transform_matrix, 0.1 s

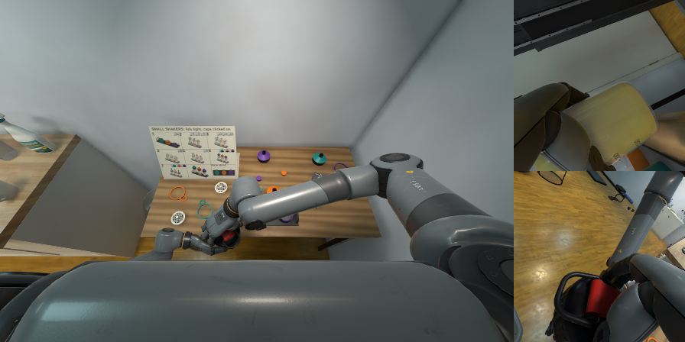R 250 112 1042, 0 0 -100, -48 88 0, 92, tips 17 -13 121, 28 95 124, 6 95 125, -16 86 121. L 272 142 881, 59 -72 -36, 78 62 6, 66, tips 16 -3 125, 28 -94 126, 6 -76 126, -16 -85 122. Base. Head 0 58. Camera 120 1 1656, 53 0 -85, 0 -100 0
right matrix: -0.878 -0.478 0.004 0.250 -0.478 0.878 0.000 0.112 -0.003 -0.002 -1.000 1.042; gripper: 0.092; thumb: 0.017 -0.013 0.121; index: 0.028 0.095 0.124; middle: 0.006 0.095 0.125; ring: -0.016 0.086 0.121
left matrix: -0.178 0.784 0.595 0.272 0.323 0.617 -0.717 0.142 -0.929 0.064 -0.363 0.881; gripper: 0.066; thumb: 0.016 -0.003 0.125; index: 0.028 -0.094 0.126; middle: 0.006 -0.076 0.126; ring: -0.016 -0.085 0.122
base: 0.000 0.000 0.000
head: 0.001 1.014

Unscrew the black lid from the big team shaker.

right matrix: -0.935 -0.355 0.005 0.249 -0.355 0.935 0.007 0.076 -0.007 0.005 -1.000 1.041; gripper: 0.077; thumb: 0.018 0.018 0.124; index: 0.025 0.059 0.121; middle: 0.006 0.075 0.123; ring: -0.016 0.081 0.121
left matrix: -0.259 0.714 0.650 0.279 0.346 0.697 -0.628 0.164 -0.902 0.062 -0.428 0.886; gripper: 0.051; thumb: 0.016 -0.038 0.124; index: 0.033 -0.078 0.128; middle: 0.006 -0.059 0.122; ring: -0.020 -0.082 0.122
